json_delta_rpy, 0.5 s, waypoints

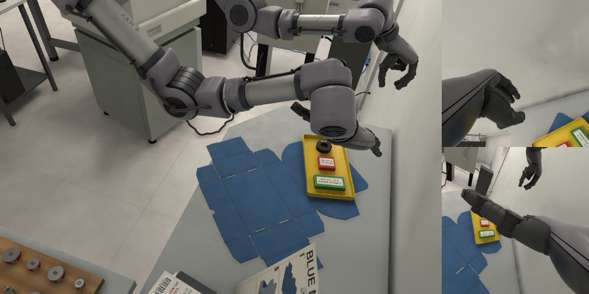R 612 -150 1136, 0 0 -100, 53 85 0, 96, tips 120 30 46, 30 139 102, 5 153 102, -20 140 102, -42 112 96. L 711 156 1169, 0 0 -100, -96 -27 0, 27, tips 15 -26 125, 22 -68 125, 5 -68 125, -11 -40 66, -27 -38 60. Base. Camera 546 -729 1695, -24 66 -71, 93 36 1

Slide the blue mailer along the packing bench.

{"right": {"position": {"x": -1.3, "y": -0.3, "z": -0.6}, "thumb": {"thumb_x": 0.0, "thumb_y": 0.0, "thumb_z": -0.1}, "index": {"index_x": -0.1, "index_y": 0.0, "index_z": 0.0}, "middle": {"middle_x": 0.0, "middle_y": -0.3, "middle_z": 0.2}, "ring": {"ring_x": -0.2, "ring_y": 0.1, "ring_z": -0.1}, "little": {"little_x": -0.9, "little_y": 2.6, "little_z": -2.5}}, "left": {"position": {"x": -1.3, "y": -0.2, "z": -0.9}, "thumb": {"thumb_x": 0.1, "thumb_y": -0.1, "thumb_z": 0.0}, "index": {"index_x": -0.1, "index_y": 0.1, "index_z": -0.4}, "middle": {"middle_x": 0.0, "middle_y": 0.2, "middle_z": 0.1}, "ring": {"ring_x": 0.0, "ring_y": 0.0, "ring_z": 0.1}, "little": {"little_x": 0.0, "little_y": 0.0, "little_z": 0.1}}, "base": {"forward": -122.2, "left": -15.6, "turn_left": -0.7}}
